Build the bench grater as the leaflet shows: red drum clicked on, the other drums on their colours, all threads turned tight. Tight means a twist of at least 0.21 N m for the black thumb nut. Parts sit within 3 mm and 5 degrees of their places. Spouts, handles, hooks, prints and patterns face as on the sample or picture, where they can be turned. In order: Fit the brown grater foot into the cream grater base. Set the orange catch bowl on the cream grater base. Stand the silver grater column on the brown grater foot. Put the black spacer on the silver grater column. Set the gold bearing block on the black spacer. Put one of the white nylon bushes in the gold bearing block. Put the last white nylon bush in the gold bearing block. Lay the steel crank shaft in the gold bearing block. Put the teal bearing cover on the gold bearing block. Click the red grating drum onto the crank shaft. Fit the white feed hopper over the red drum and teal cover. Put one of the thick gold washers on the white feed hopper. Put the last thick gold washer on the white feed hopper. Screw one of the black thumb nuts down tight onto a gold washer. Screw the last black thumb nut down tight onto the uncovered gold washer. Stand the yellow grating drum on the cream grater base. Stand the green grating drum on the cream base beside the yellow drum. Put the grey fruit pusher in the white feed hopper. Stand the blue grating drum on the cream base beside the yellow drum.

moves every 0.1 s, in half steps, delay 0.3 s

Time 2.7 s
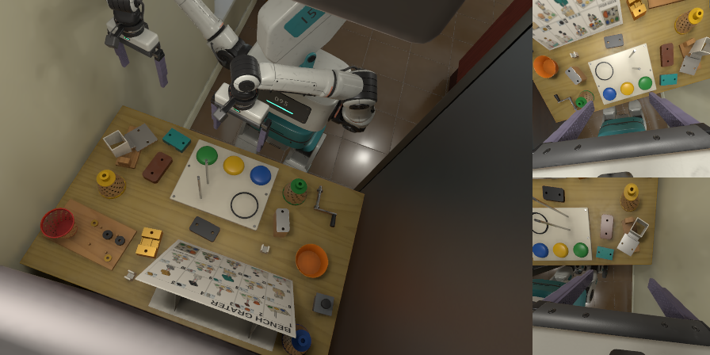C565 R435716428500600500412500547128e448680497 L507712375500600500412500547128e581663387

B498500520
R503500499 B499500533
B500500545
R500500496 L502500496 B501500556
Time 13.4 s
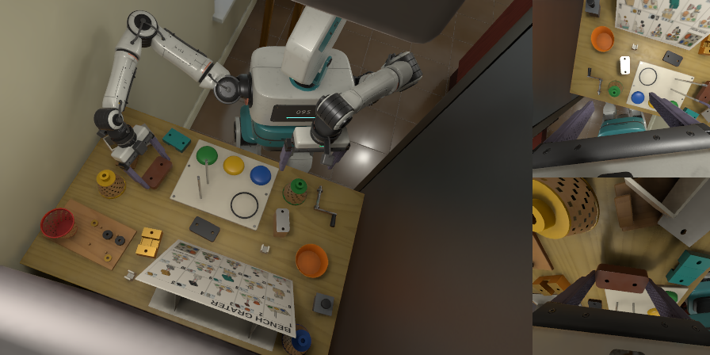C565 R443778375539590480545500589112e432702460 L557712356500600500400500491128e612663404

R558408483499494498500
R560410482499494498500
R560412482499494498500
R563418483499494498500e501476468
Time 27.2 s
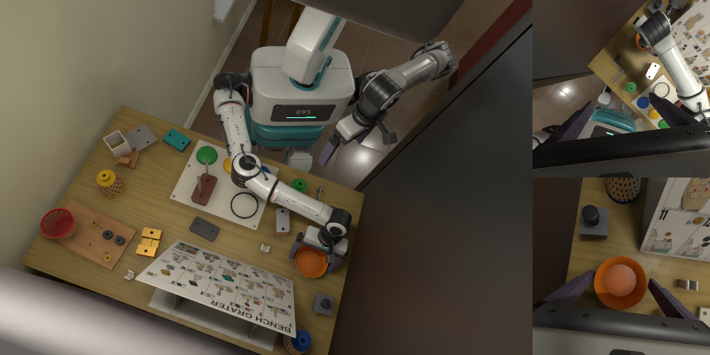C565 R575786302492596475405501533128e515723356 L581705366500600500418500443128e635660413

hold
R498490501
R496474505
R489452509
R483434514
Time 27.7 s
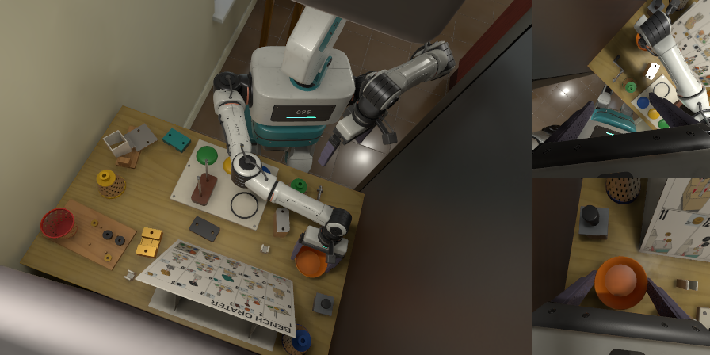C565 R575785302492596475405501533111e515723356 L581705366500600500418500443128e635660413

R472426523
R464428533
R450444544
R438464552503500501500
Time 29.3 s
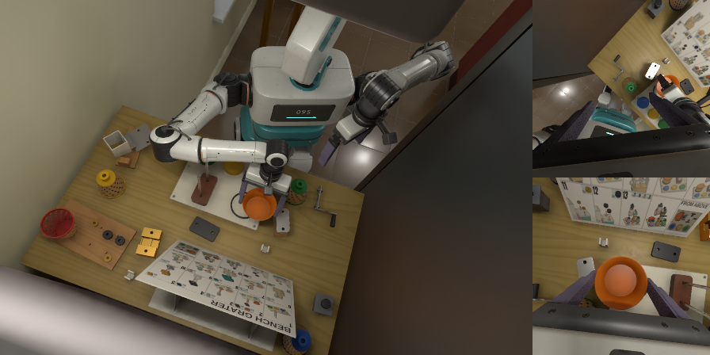C565 R527765344492596475406501533111e460710367 L581705366500600500418500443128e635660413

R487536513
R494522506
R499512503
R500506500
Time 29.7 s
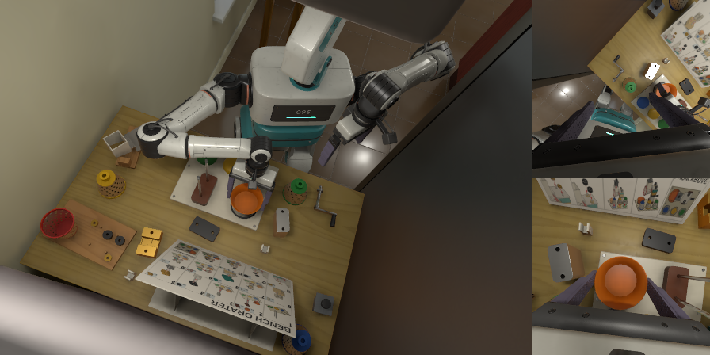C565 R519776351492597476405500533111e450716373 L580705366500600500418500443128e635660413

R500502500
hold
hold
R502502499
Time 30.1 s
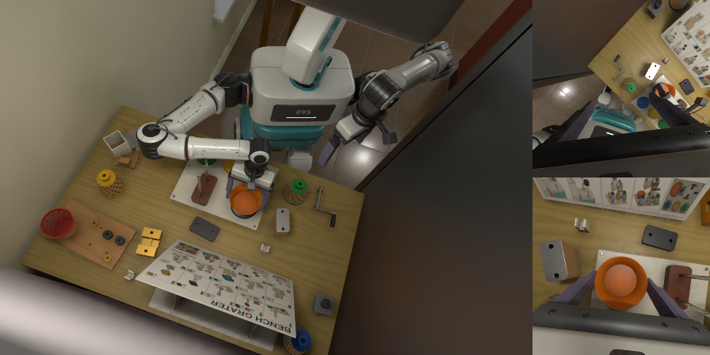C565 R518778351491597476405500533111e449718373 L581705366500600500418500443128e635660413

R501504497
R501508497
R501512497
R501514497
R500512500
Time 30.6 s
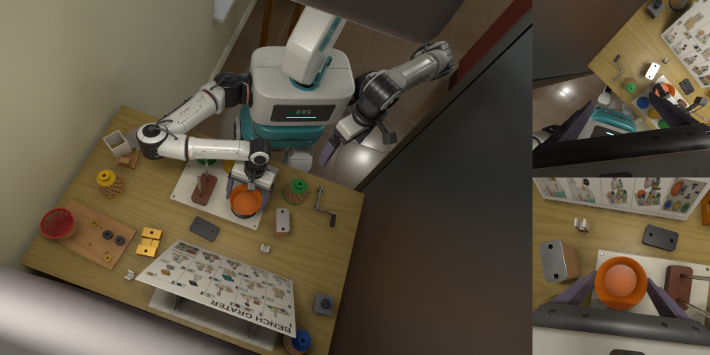C565 R519779351491597476405500533111e449719373 L581705366500600500418500443128e635660413

R500508500499500498500
R500506500
hold
hold
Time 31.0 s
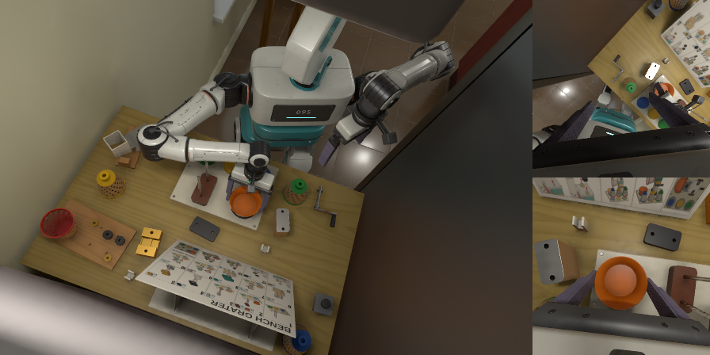C565 R519782351492597476405500533111e450720373 L581705366500600500418500443128e635660413

hold
R500502500500500500510
hold
hold
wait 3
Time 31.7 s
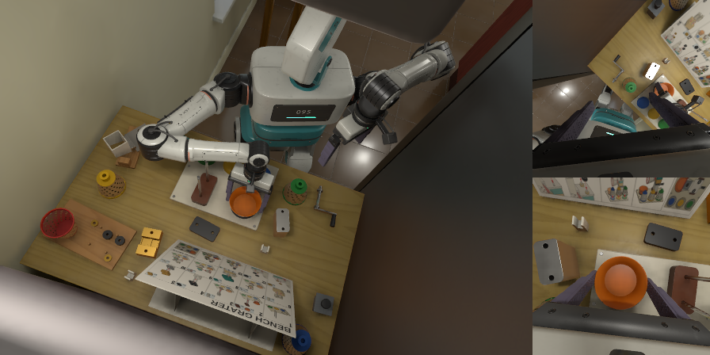C565 R519782351492597475406501533111e449720373 L581705366500600500418500443128e635660413

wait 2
R500494500
R500488500
R500478500
R502468499
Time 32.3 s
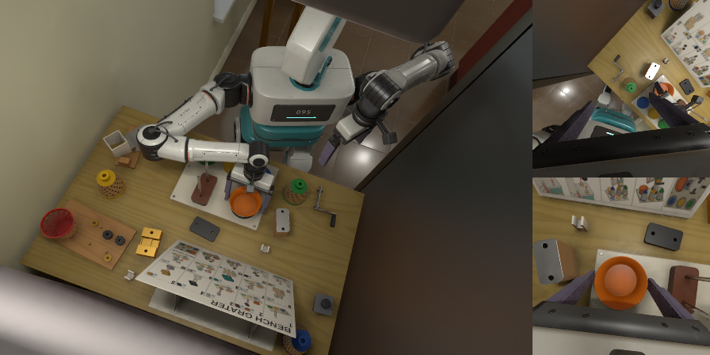C565 R519783351492597475406501533121e449721373 L581705366500600500418500443128e635660413

R507458496500506500500
R514452493502516499482e524466489
R526458488503530498500
R537466480503544498500
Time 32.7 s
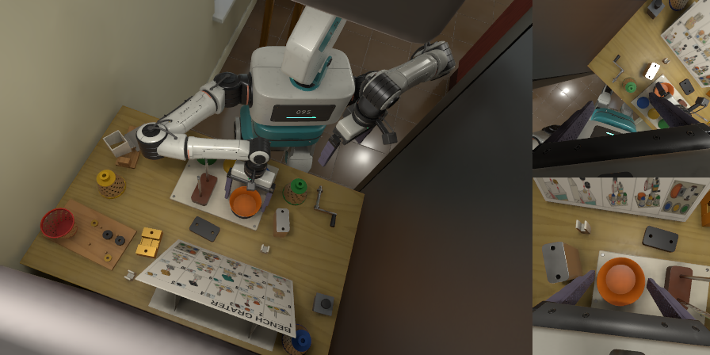C565 R519777350492597475406501533121e449718373 L580705366500600500418500443128e635660413

R547478477503554498500e569464467
R554488472503560498500e575456473
R555494471502562499500e578468473
R554498472501562502500e579480475
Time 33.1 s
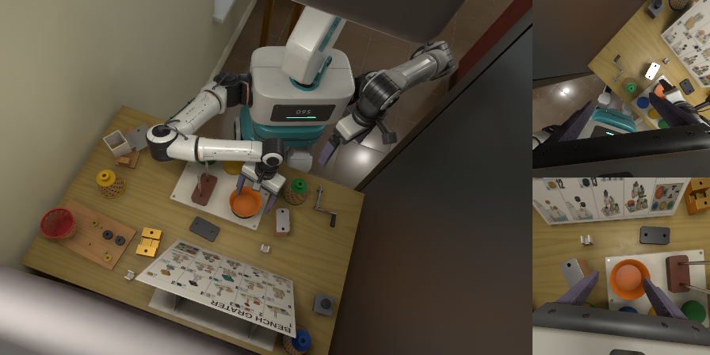C565 R526768347487597481418501557103e458712368 L580705366500600500418500443128e635660413

R555500474499562503500e580470484
R555500474497562502500e579472489
R549500476497556502500e573486491
R541502478498548504500
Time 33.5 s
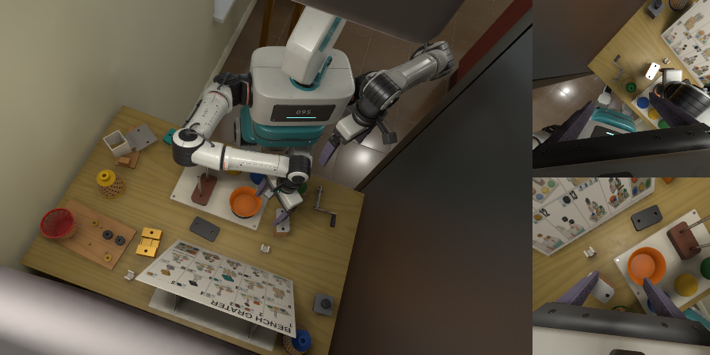C565 R538767341479597491454499589103e475705362 L580705366500600500418500443128e635660413

R531502485497534502500
R519502492498520501500
R508502495498510501500
hold
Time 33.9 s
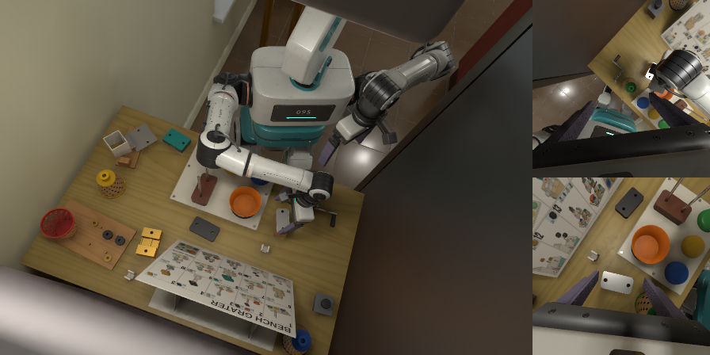C565 R548767336474597499493499600103e492701360 L581705366500600500418500443128e635660413

hold
hold
R500502500
R502508499
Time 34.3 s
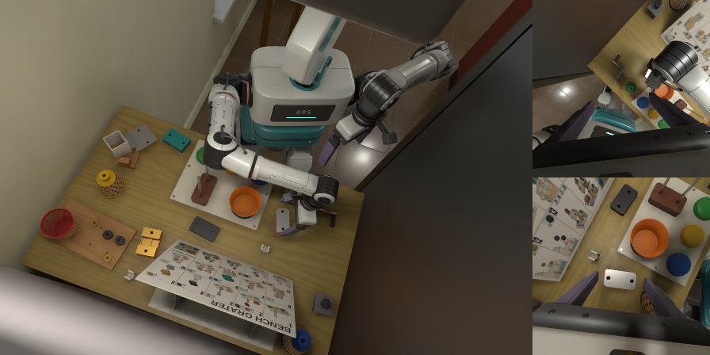C565 R550768335474596500500500600103e496701359 L581705366500600500418500443128e635660413

R501520497499500498500
R501530497
R502538499
R502542499
R500540500
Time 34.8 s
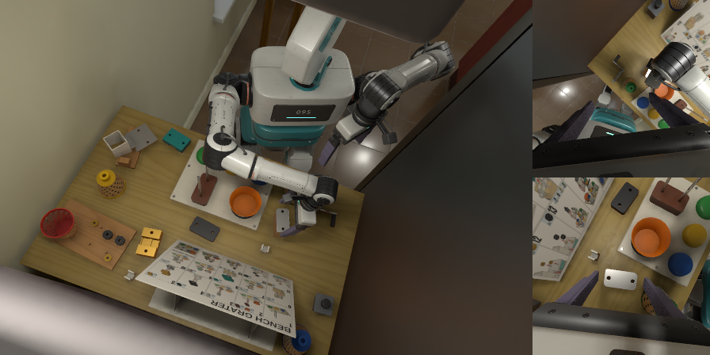C565 R550770335474597499500501600103e496702359 L581705366500600500418500443128e635660413

R498534501
R500522500
R500512500
hold
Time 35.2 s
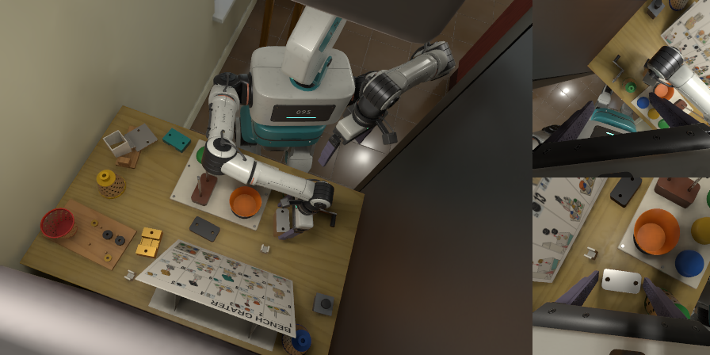C565 R550778335474597499500501600103e496706358 L581705366500600500418500443128e635660413

hold
R500500500500500500468
hold
hold
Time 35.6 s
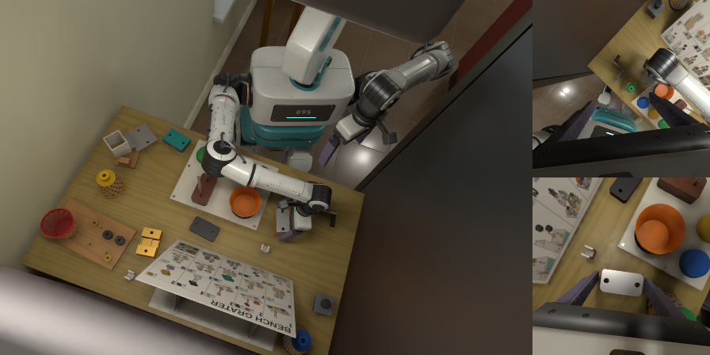C565 R550782335474597499500501600103e496708357 L581705366500600500418500443128e635660413

hold
hold
hold
hold
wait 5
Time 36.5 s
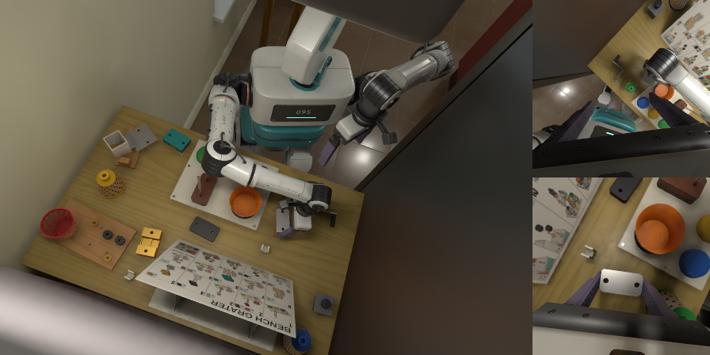C565 R550782335474597499500501600084e496708357 L581705366500600500418500443128e635660413

R498488501
R494476502
R484452505500502500500
R474432512500504500500
R462422518500506500500
R449420524500508500500e450446530
R438424529500508500500e442438540
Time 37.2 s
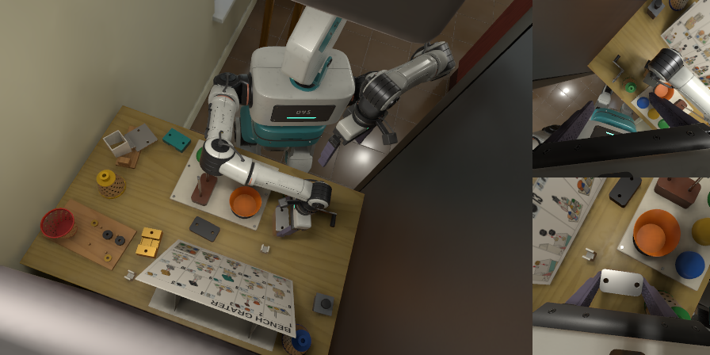C565 R548777335474597500500500600084e494706358 L581705366500600500418500443128e635660413

R428430533500510500500e437442546
R422436534501512502500e435450550
R420438535501512502500e435452557
R420438535501510502500e438456562
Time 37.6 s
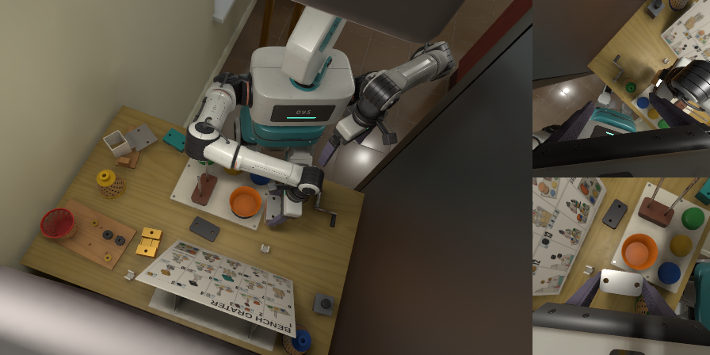C565 R537760340475597500505501600084e483695364 L581705366500600500418500443128e635660413

R420438535501510502500e440458570
R419438536501512502500e445462574
R419438536501512502500e447472573
R420440535501512502500e448490563
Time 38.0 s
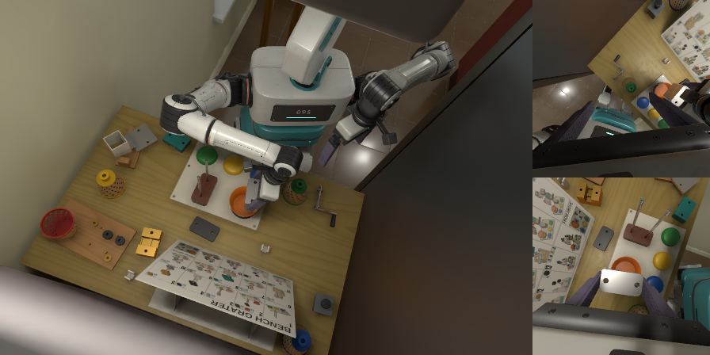C565 R520747348475597503514501599084e468685377 L580705366500600500418500443128e635660413

R420444535501512502500e447504554
R419454534501512502500e448510553
R421466532501512502500e457500562
R436482527501510502500e469496558
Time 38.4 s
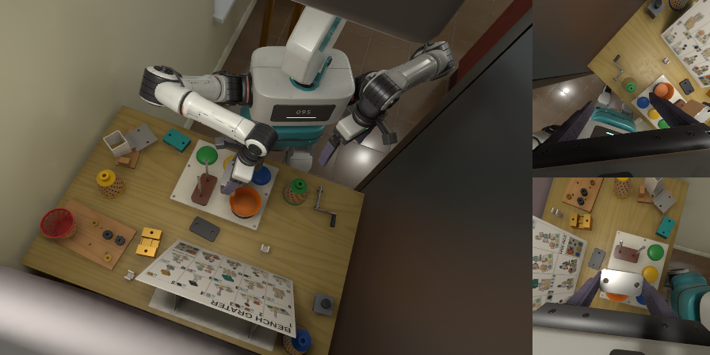C565 R502734356475597505522500597084e455679392 L580705366500600500418500443128e635660413

R454494521501506502500e479498545
R473504510
R488506503499502503500
R498506501
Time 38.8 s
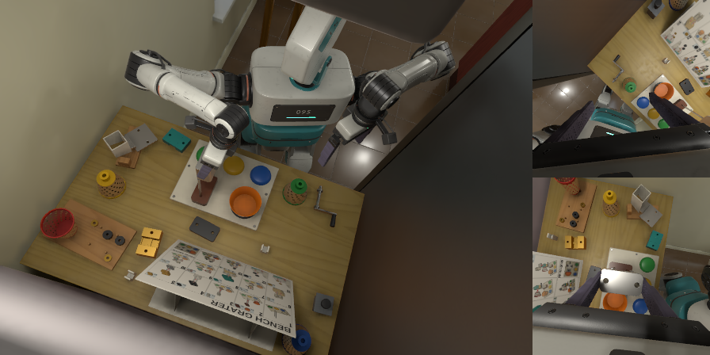C565 R485727363476597508531500595084e446681404 L580705366500600500418500443128e635660413

R500502500
R500500500
hold
hold
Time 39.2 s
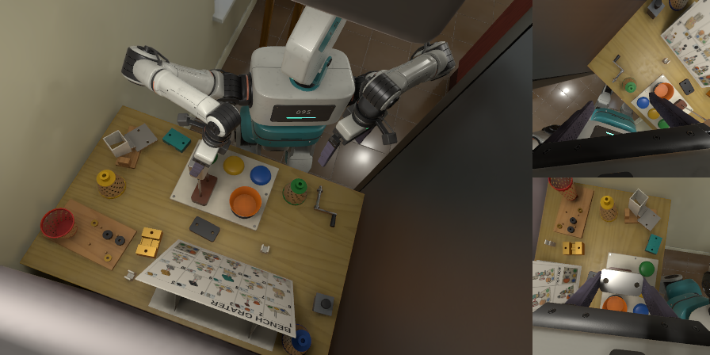C565 R482729365475597508532500595084e443681407 L580705366500600500418500443128e635660413

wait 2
R503500501
R503504501
R501506502e494510494
R501506502e492514491
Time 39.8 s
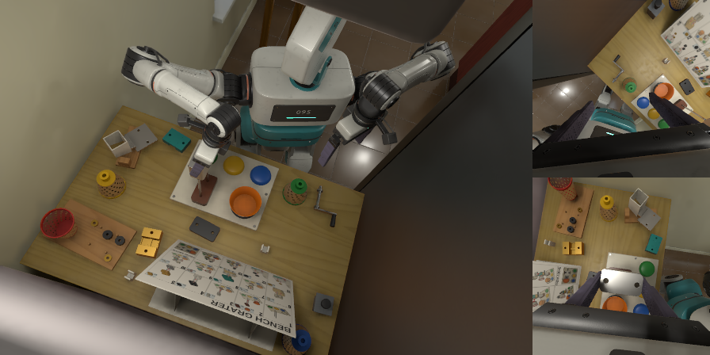C565 R482729365475597508532500595084e443682407 L580705366500600500418500443128e635660413

R501508502e492514491
R501508502
R502508499
R502506499
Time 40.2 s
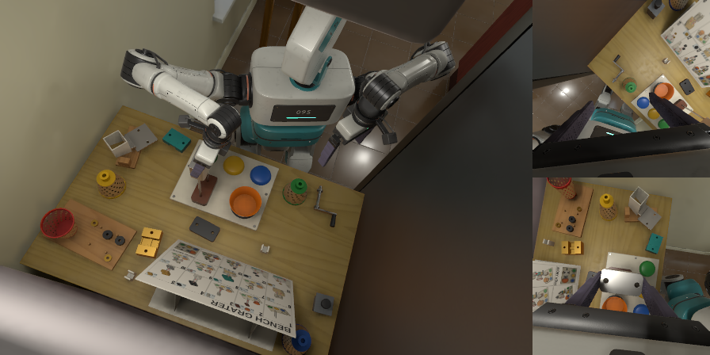C565 R482731365475597508532500595084e442684406 L580705366500600500418500443128e635660413

R500506500
R500508500
R501508502
R501506502
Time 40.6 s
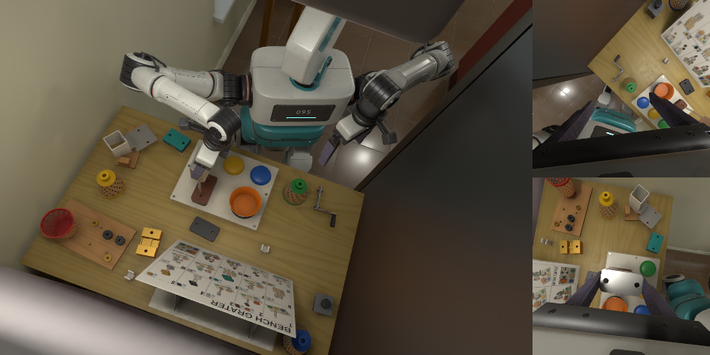C565 R482734365475596508532500595084e441685405 L580705366500600500418500443128e635660413

R500504500
R500502500
hold
hold
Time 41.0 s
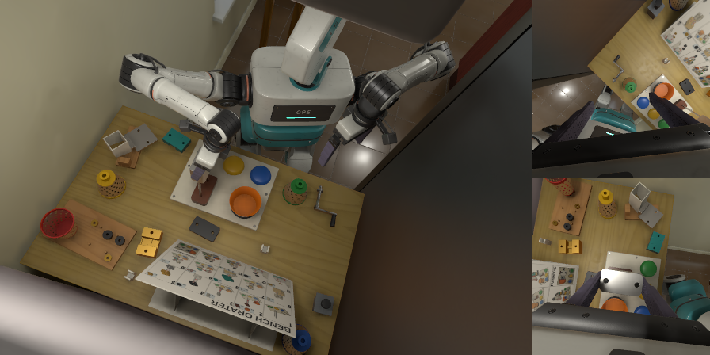C565 R482736365475597508532500595084e441686405 L580705366500600500418500443128e635660413

hold
R503504501
R503516501
R500530500
R500544500502502499500
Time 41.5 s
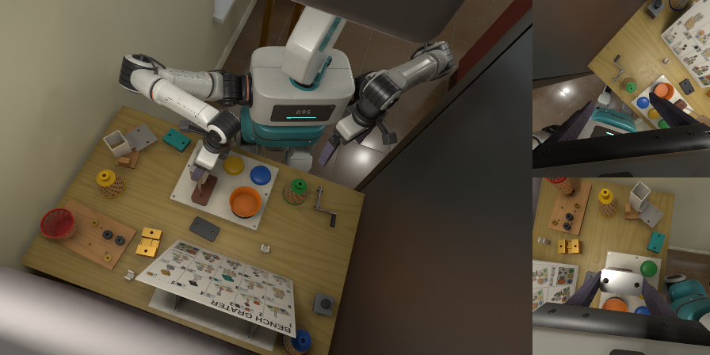C565 R482737365475597508532500595084e440687405 L580705366500600500418500443128e635660413

R501550502
R501554502e484534487
R501554502e485532488
R503554501e490522492
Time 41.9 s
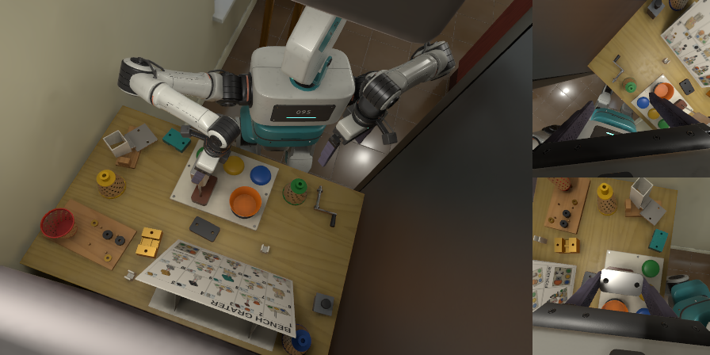C565 R482744365475597509533500594084e439689404 L580705366500600500418500443128e635660413

R501554502e495518492
R501552502e492516495
R501550502
R503546501
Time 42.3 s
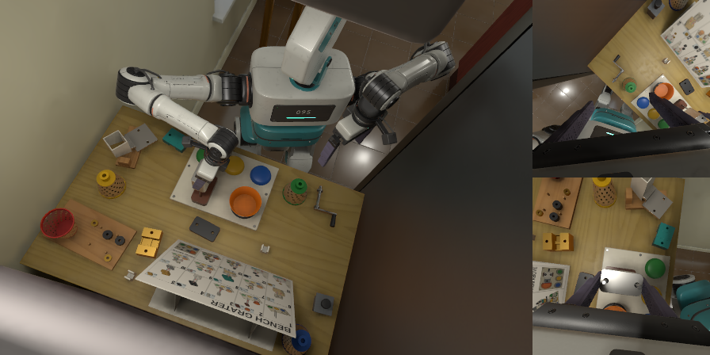C565 R482757365475597509533500594084e436696401 L580705366500600500418500443128e635660413

R503538501
R501526502
R501512502
R501502502
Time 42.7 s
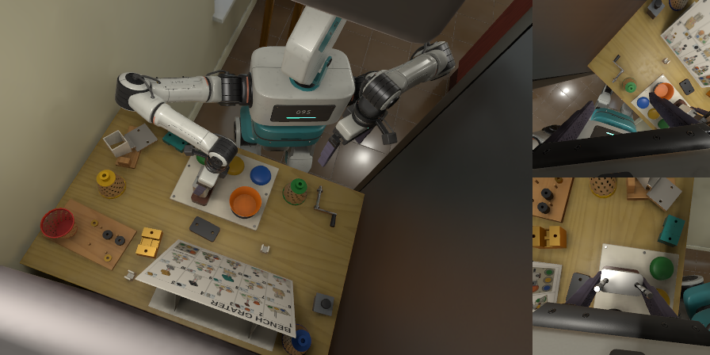C565 R482769365475596508533500594084e435699399 L580705366500600500418500443128e635660413

hold
hold
hold
R501502502500500500510
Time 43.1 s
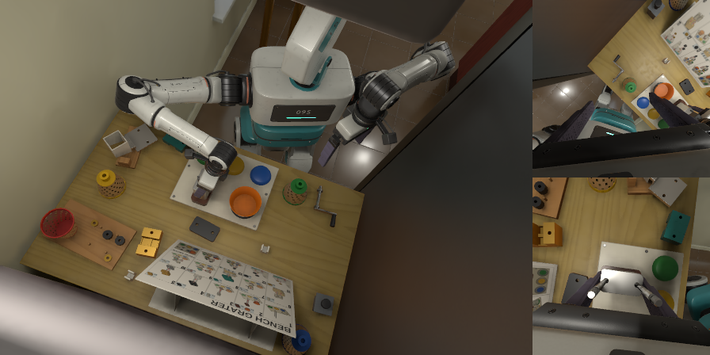C565 R482773365475597508533500594084e435701399 L580705366500600500418500443128e635660413

R501502502500500500508
hold
hold
hold
hold
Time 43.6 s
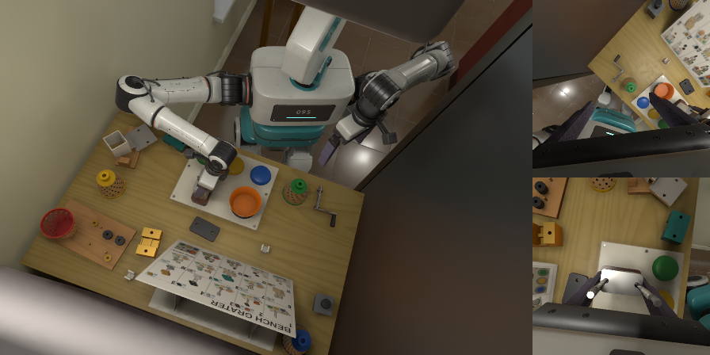C565 R482773365475597508533501594084e435701399 L580705366500600500418500443128e635660413

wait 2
R500494500
R500488500
R499472498
R499456498
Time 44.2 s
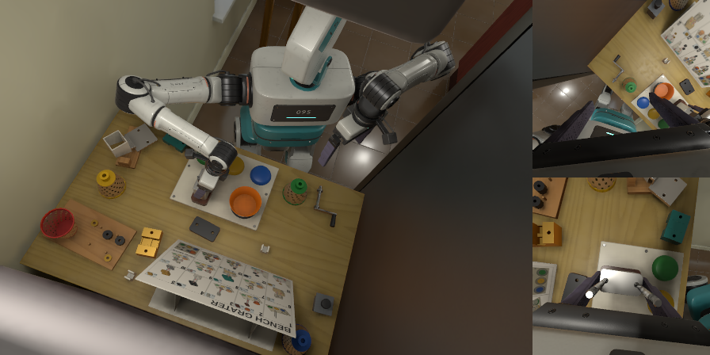C565 R482773365475597508533500594092e435701399 L581705366500600500418500443128e635660413

R499436498e507476510
R499420498e509468513
R500410500e512466511
R500408500e515468509
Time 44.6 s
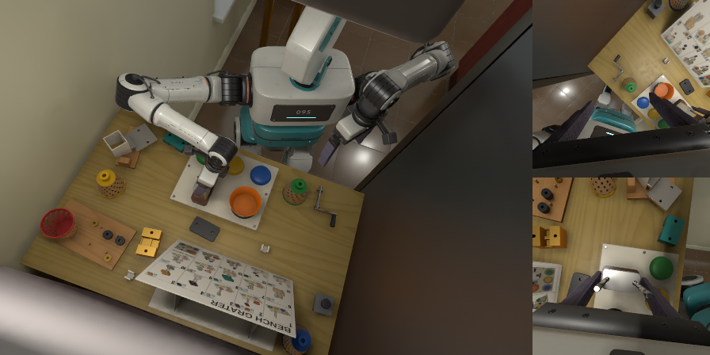C565 R482766365476597508533500594092e435700400 L580705366500600500418500443128e635660413

R501416494500500500500e516470506
R501430487499500498500e516474502
R503454467498504494500e514482493
R504476445496506491483e515490486
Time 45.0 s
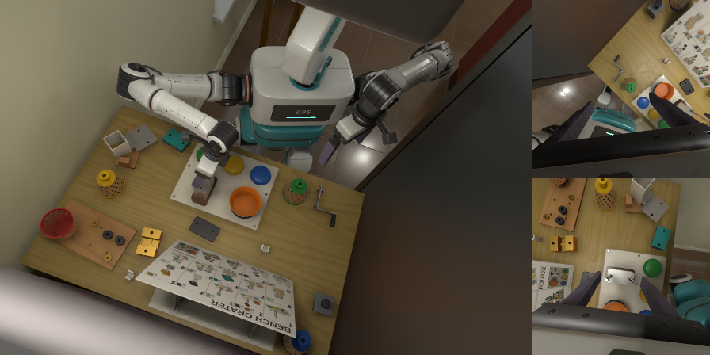C565 R482746364476597508533501594092e437693402 L581705366500600500418500442128e635660413

R507500426494506487500e512500478
R508520416492508484500e509510473
R506546422493508486500e502518475
R507568434494506487500
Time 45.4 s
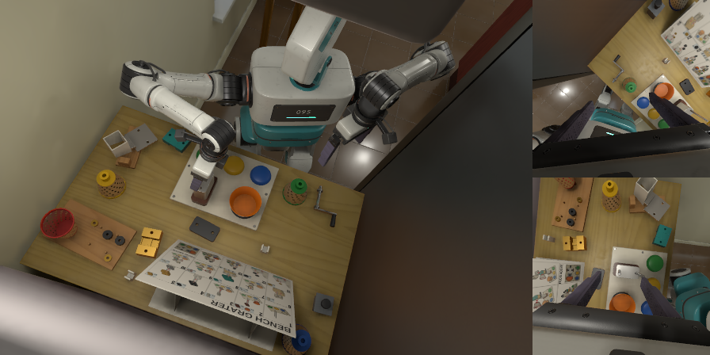C565 R483737356482598507536500593092e441689401 L581705366500600500418500443128e635660413

R507588448493506490500
R504600459495504492500
R503606467495502492500
R502606470496502493500
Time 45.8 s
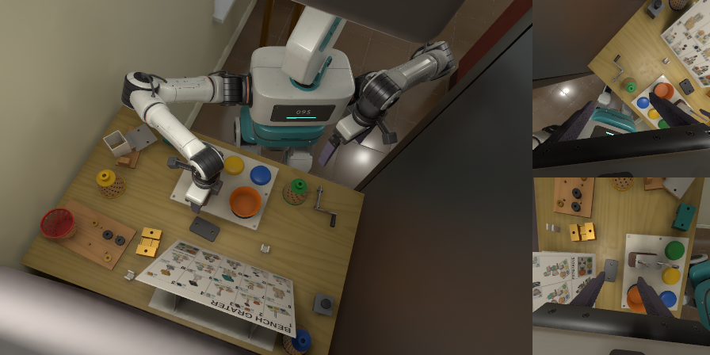C565 R485748340493600504541500591075e442692395 L581705366500600500418500443128e635660413

R502596475497502495500
R502582482497502495500
R502558489498502497500
R502536492
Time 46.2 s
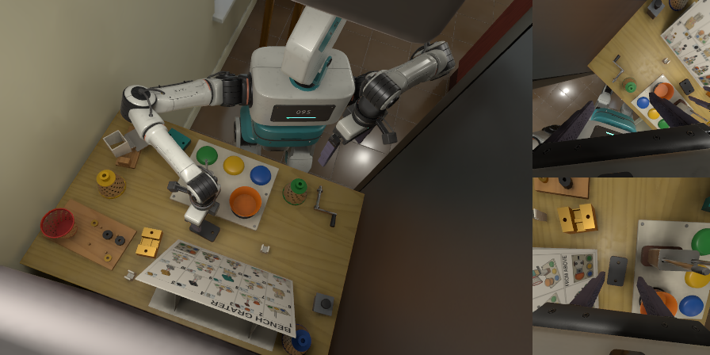C565 R485771332498600501543500590075e440701391 L580705366500600500418500443128e635660413

R501516494
R499506498
R500500500499500498500
hold
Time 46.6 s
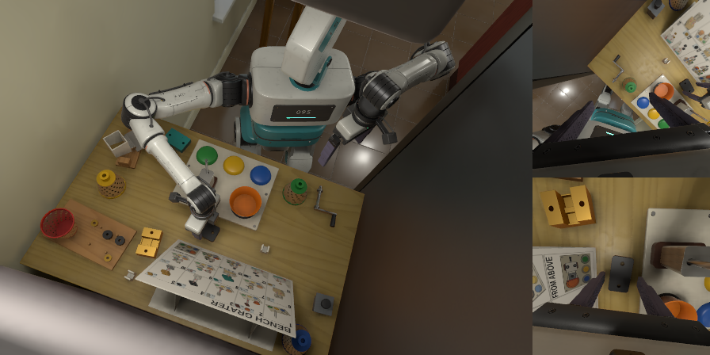C565 R486783330500600500544500590075e439706388 L580705366500600500418500443128e635660413

hold
hold
R498504501
R498508501
R498518501e498516494
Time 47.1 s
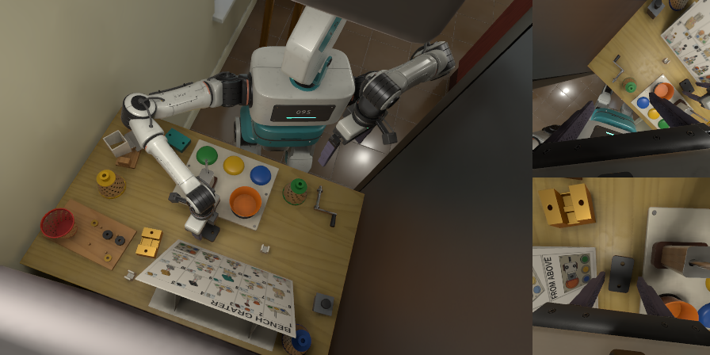C565 R486783330500600500544500590075e439707388 L581705366500600500418500443128e635660413

R497526499e496526493
R497528499e497522495
R500526500
R501520502
